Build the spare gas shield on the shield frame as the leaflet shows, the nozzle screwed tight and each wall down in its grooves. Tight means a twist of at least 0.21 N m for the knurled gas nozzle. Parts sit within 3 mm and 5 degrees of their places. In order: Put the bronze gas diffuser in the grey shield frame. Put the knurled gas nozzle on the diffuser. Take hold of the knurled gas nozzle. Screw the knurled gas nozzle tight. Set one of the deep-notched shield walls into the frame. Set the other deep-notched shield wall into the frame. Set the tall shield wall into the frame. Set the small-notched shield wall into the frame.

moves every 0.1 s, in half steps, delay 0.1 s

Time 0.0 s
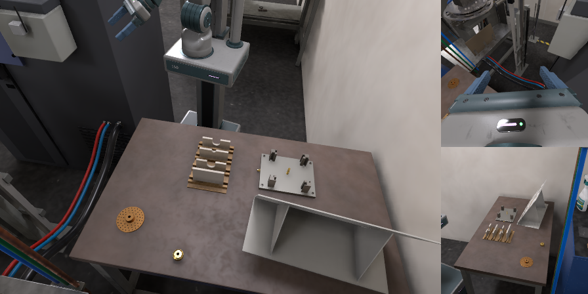C548 R415608474425554462456501590110e490533566

hold
B505500505
B518500518
B534501535
R499502492 B545502547
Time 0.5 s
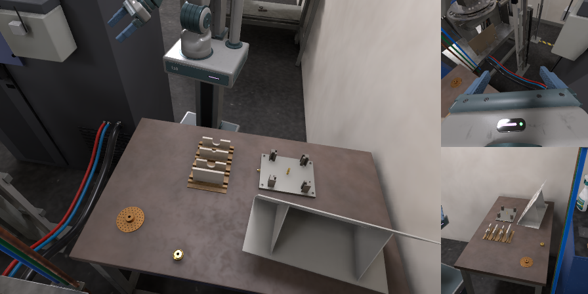C548 R418608464427554458451502587110e487533559

B547502548
R502500500 B541502541
B528501528
hold
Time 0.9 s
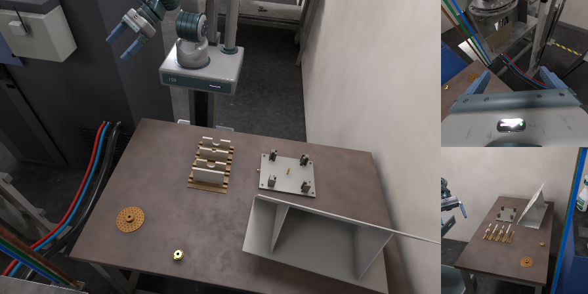C548 R426609439433555450441501580110e483533543

R498498506
hold
hold
hold
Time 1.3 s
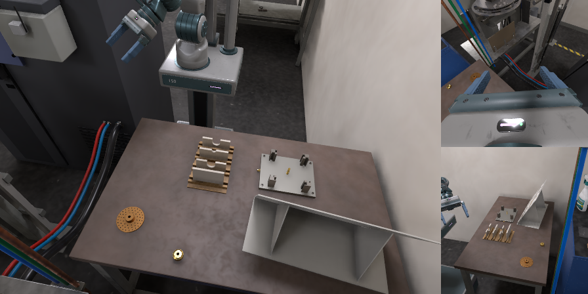C548 R426609439433555450441501581110e483533543

hold
hold
hold
R502516480500496500460
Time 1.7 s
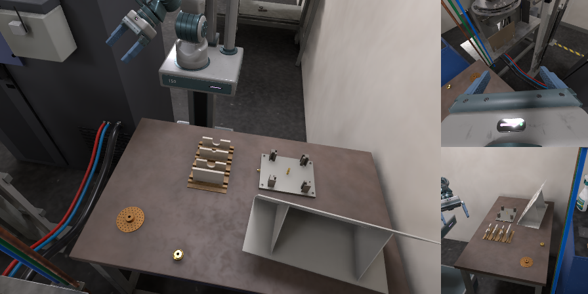C548 R426609439433554450441501580105e483533543

R504534459501494498460
R506554437502490499460
R509564426502488499478
R511568420503486497500
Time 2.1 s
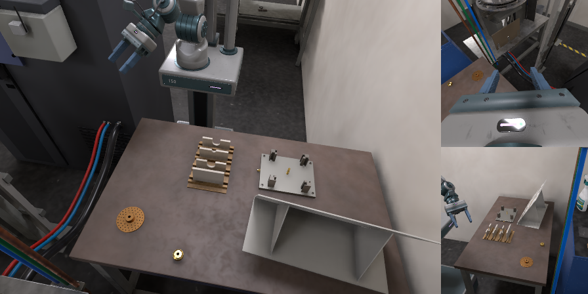C548 R427619427437556446436501577048e478531526

R512570416503484497500
R512570418501484498500
R512570418501486498500
R512570418502486499500
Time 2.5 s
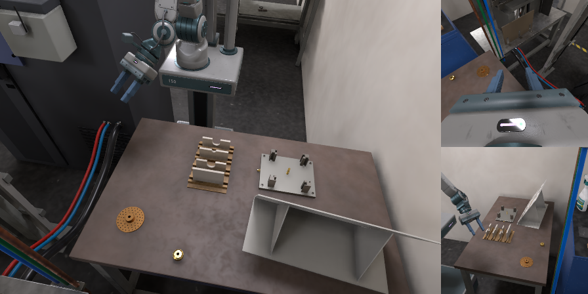C548 R429634409444558441428501569048e470535502

R512570416503486497500
R510568415501484496500
R510568417501484498500
R512570418502486499500
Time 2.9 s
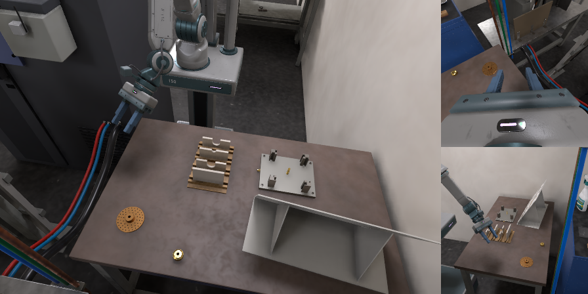C548 R431651389452561436420501560048e463544482

R512570418502486499500
R512568418502484499500
R510568417502486499500
R510568417502486499500
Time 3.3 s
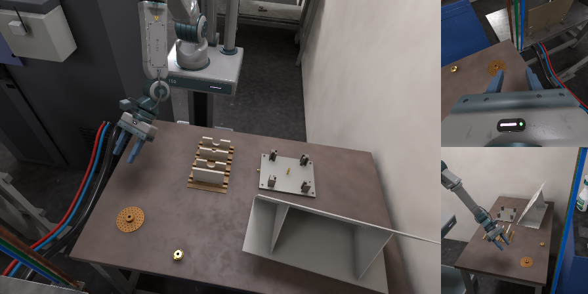C548 R433665374459563434415500553048e458557465

R512568418502484499500
R509568419502486499500
R509566421502486499500
R510556432502488499500
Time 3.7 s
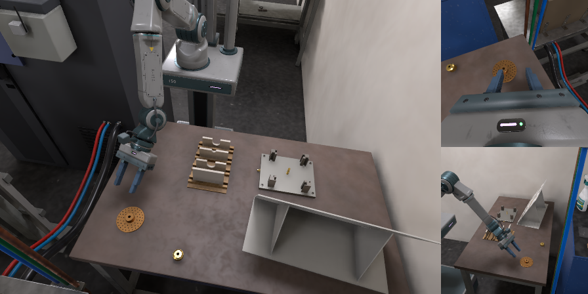C548 R435680356467565432410500544048e455573451

R507542448500490500500
R504524466500494500500
R502512480500496500500
R503504490
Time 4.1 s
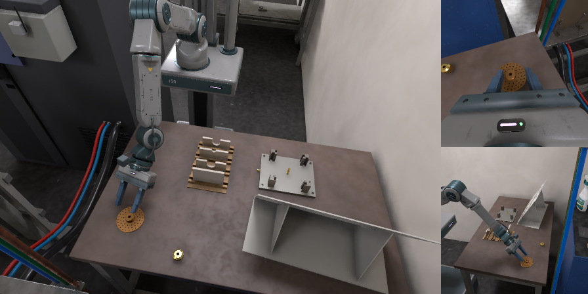C548 R436687348470565430408500539048e455582446

R501502496
hold
hold
hold
hold
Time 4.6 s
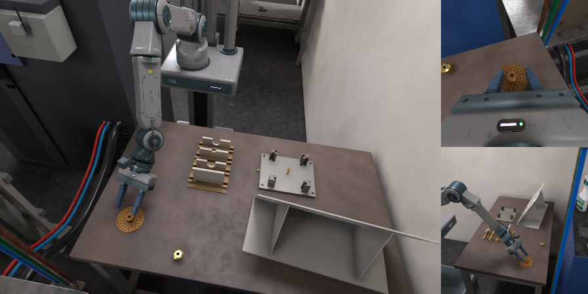C548 R436687347470565430408500539048e455582446

hold
R498500499
R498500501
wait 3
R507516492
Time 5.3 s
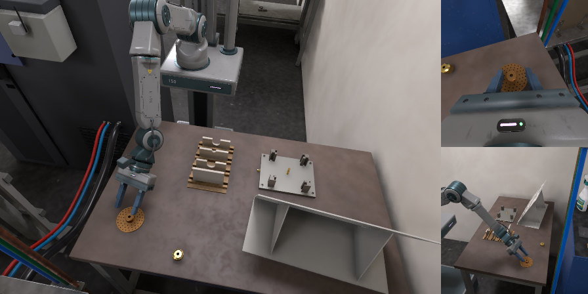C548 R436687347470565430408500539048e455582446

R511532484
R506538485
R498532491
R497520495
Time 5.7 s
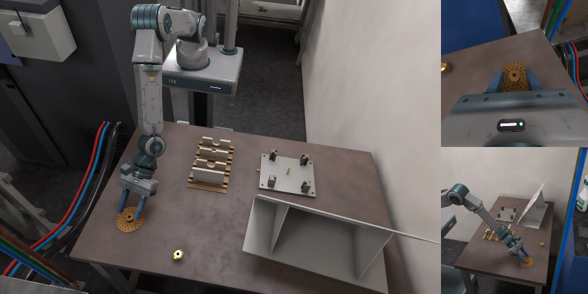C548 R437693345470565430408500539048e455589443

R501510498
R501502498
hold
hold
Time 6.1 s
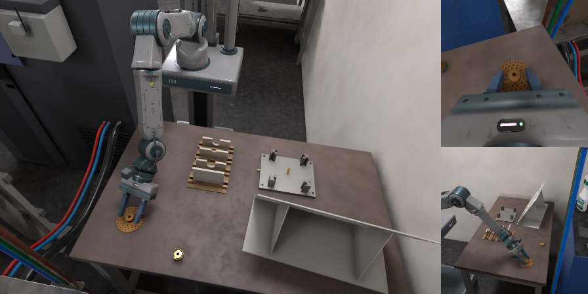C548 R437695344470565430408500539048e455590442

R500500500500500500460
R500500500500500500460
R500500500500500500460
R499500502500500500490
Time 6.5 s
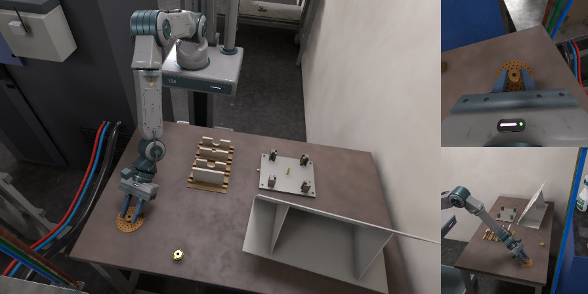C548 R437695344470565430408500539026e455590442

R503486503500500500490
R508464502500498500490
R527446508
R558444521500498500500
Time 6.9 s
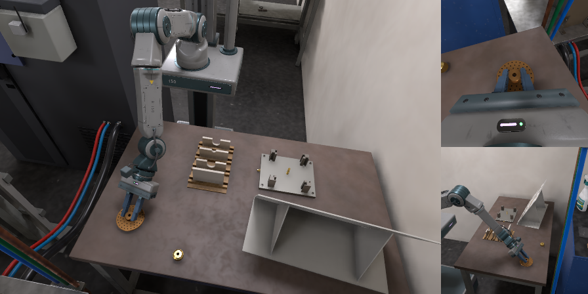C548 R440689345471565430408500538026e457585444

R585454529500496500500
R597466533500496500500
R600474536500496500500
R602474536500496500500
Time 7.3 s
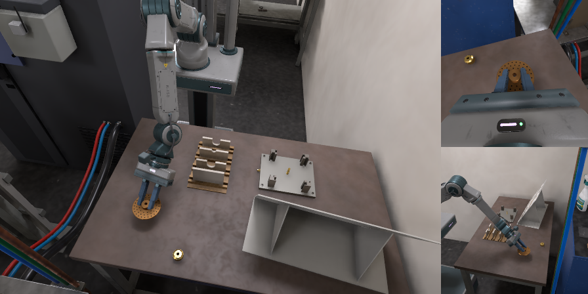C548 R457682351473565429407500536026e467575448

R602474534500496500500
R601474534500494500500
R600474536
R600474536500496500500
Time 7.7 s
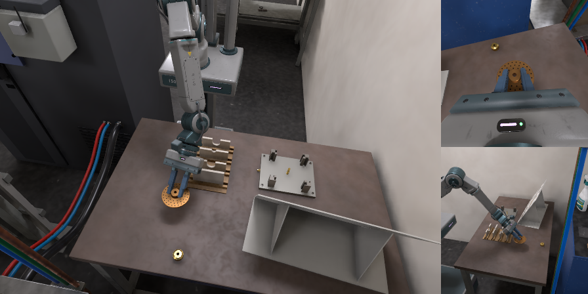C548 R479676358476565428405500532026e478568452

R601474534499494502500
R600476536
R602474536500496500500
R602474536500494500500
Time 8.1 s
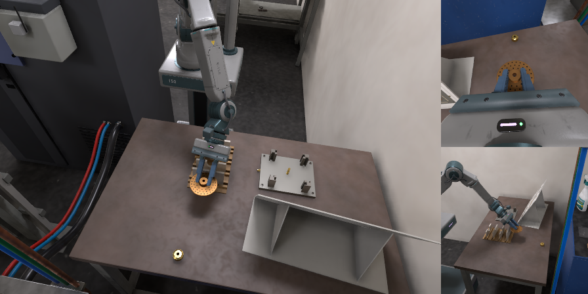C548 R501671366478565427404500529026e490564457

R602474534500494500500
R601476534500496500500
R601474534500496500500
R602474536500496500500
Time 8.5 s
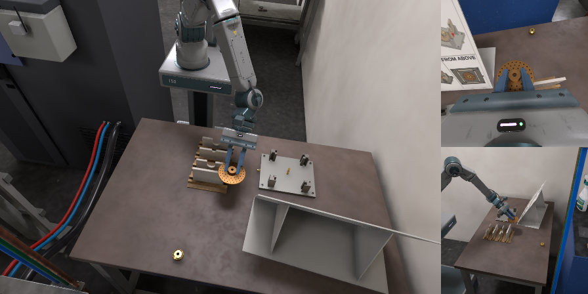C548 R526665374481565427403500525026e499561462

R602474536500494500500e535500515
R602474536500494500500e534502512
R598474535498496499500
R600474536498496499500
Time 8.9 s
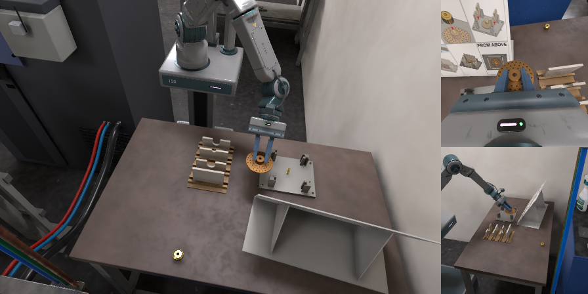C548 R545660381483565426402500522026e507561465

R602484534500494500500
R599498533500494500500
R579530528
R549568519
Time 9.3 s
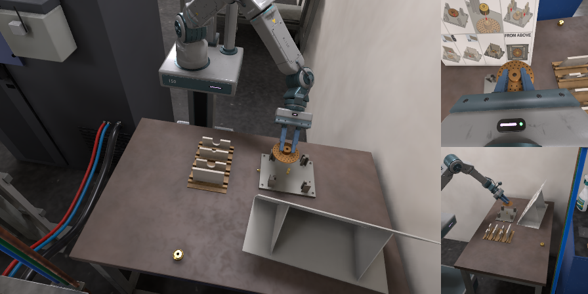C548 R568660389486565425402500519026e518566466

R521588508500498500500
R504578501
R498554499
R498532501e506522487
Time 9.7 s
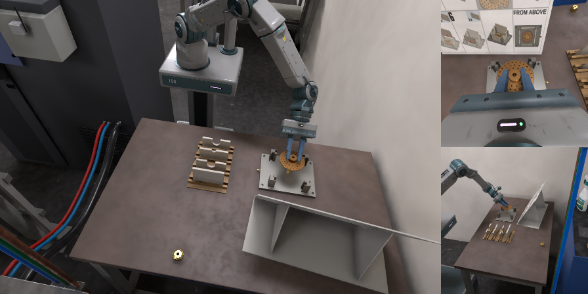C548 R571676389486565425402500518026e524576462

R499516502
R499508502
hold
hold
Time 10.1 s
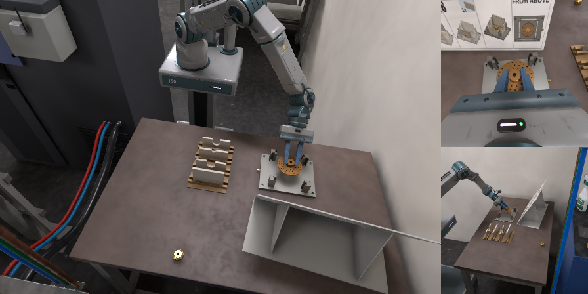C548 R571679390486565425402500518026e524578460

hold
R502508501498500499500
R506520500496500499500
R506524500
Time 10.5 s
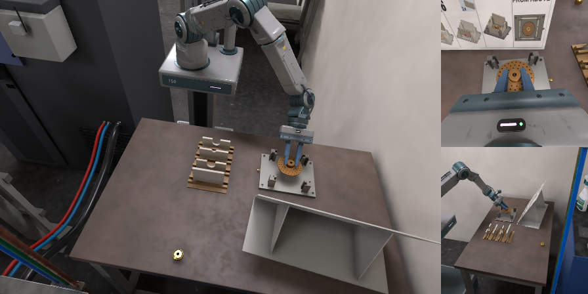C548 R572682390487564424402500518026e526580460

R502522501
R499524502
R499530502501500498500
R500534500
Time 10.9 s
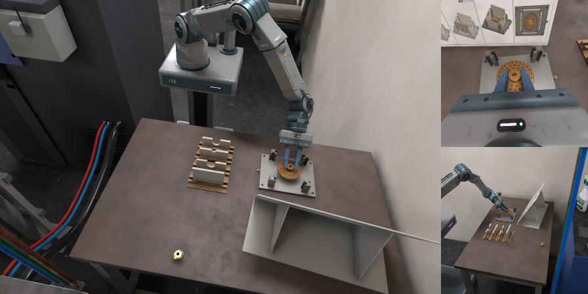C548 R572687390487564425402501518026e528584459

R500530500
R500520500
R500510500
hold
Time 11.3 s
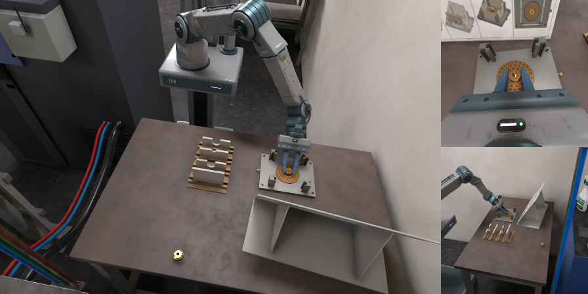C548 R572692389487565425402501518026e529587458

hold
R500502500500500500510
R500500500500500500518
hold
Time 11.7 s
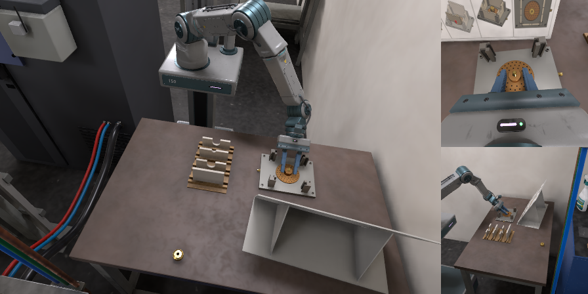C548 R572692389487565425402501518044e529587458

R499494502
R498472501
R492450498500500500504
R472436488500498500500
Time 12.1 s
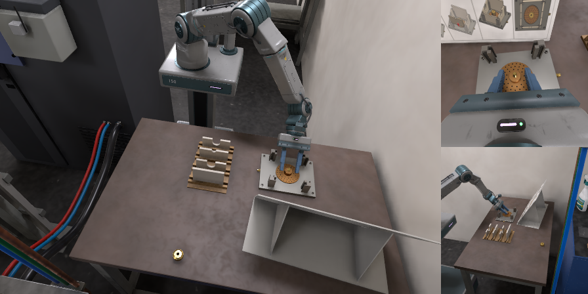C548 R572686389487564425402501518048e527583459

R448436478500496500500
R422458467500494500500e439452495
R406484460500494500500e437468486
R399500454500494500500e442478485
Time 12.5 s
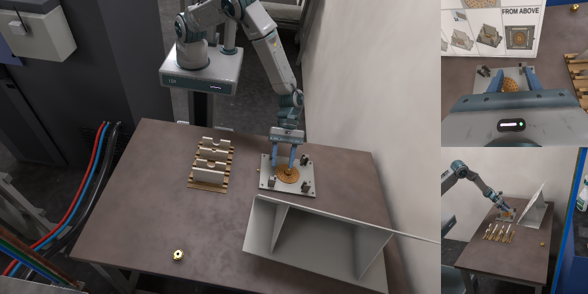C548 R554678382490564424401501514048e515573459

R402502452500494500500e444484484
R405502449499494502500e443492481
R410502444500494500500
R412504437500494500500
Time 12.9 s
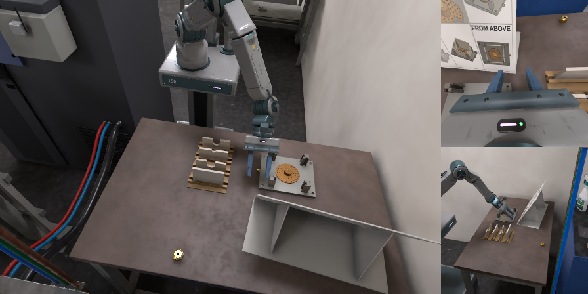C548 R536678372493564424400500509048e503570455

R413502433498494499500
R417502430
R420502426500496500500
R422502425500494500500
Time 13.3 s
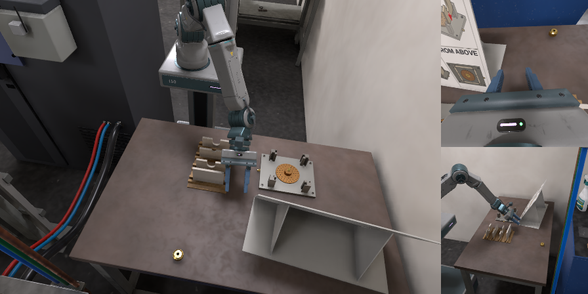C548 R517679357496564423400500506048e492573450

R423502423
R423502421500496500500
R426502420500496500500
R426502420498496499500
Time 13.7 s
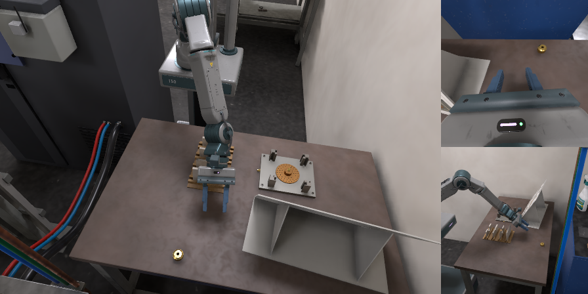C548 R501679340498564423400500503048e483580445

R426500420498496499500
R426502420500496500500
R430506425500496500500
R448522443498496499500
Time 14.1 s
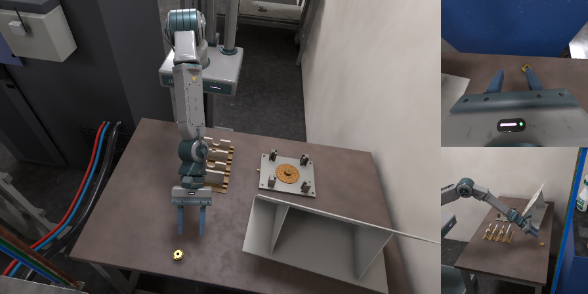C548 R483681321501564423400500499048e479591439

R465536463
R483534480
R498520493
R500510500
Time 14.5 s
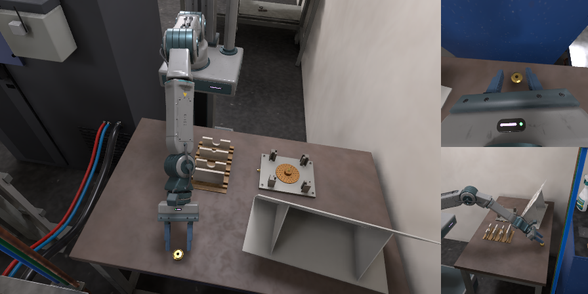C548 R480687318501563423400500499048e476600436

hold
hold
hold
R496518499
